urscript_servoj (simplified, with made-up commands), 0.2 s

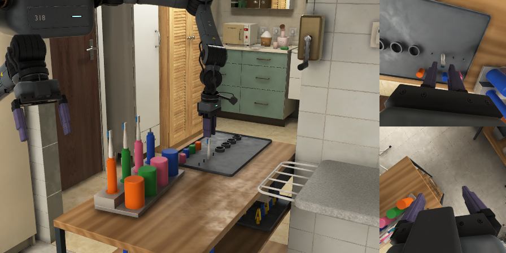R joints 7 10 -3 120 17 -101 -3, 507 -302 294, 44 -10 -89, -15 -99 3, 94. L joints 82 63 -123 98 -50 -8 -41, 393 410 110, 0 0 -100, 27 -96 0, 28. Torso joints 758. Camera 1459 -793 619, -67 69 -29, 72 70 1
right: servoj([0.1169, 0.1817, -0.0574, 2.0968, 0.2908, -1.7633, -0.0460])
right: rq_move(0)
left: servoj([1.4325, 1.0940, -2.1495, 1.7041, -0.8808, -0.1479, -0.7172])
left: rq_move(180)
set_torso([0.758])

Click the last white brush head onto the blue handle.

left: servoj([1.4025, 1.0734, -2.1502, 1.6762, -0.8528, -0.1488, -0.7217])
